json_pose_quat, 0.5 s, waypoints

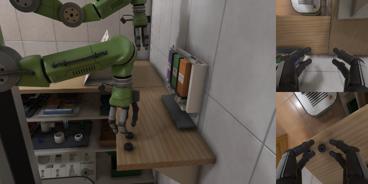R 376 -140 41, 3 -2 -100, 50 86 0, 39, tips 18 -28 146, 18 28 146, -18 28 146, -18 -28 146. L 482 250 241, 10 -1 -100, 1 100 0, 58, tips 18 37 146, 18 -37 146, -18 -37 146, -18 38 147. Base. Camera 344 -684 404, 12 91 -40, 99 -12 2
{"right": {"position": [0.376, -0.140, 0.041], "rotation": [0.018, 0.261, 0.965, -0.004], "gripper": 0.039, "thumb": [0.018, -0.028, 0.146], "index": [0.018, 0.028, 0.146], "middle": [-0.018, 0.028, 0.146], "ring": [-0.018, -0.028, 0.146]}, "left": {"position": [0.482, 0.250, 0.241], "rotation": [0.048, 0.007, 0.999, -0.002], "gripper": 0.058, "thumb": [0.018, 0.037, 0.146], "index": [0.018, -0.037, 0.146], "middle": [-0.018, -0.037, 0.146], "ring": [-0.018, 0.038, 0.147]}, "base": [0.000, 0.000, 0.000]}

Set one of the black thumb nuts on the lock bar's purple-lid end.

{"right": {"position": [0.377, -0.141, 0.016], "thumb": [0.018, -0.027, 0.147], "index": [0.018, 0.028, 0.147], "ring": [-0.018, -0.027, 0.146]}, "left": {"index": [0.018, -0.038, 0.146], "middle": [-0.018, -0.038, 0.146]}}
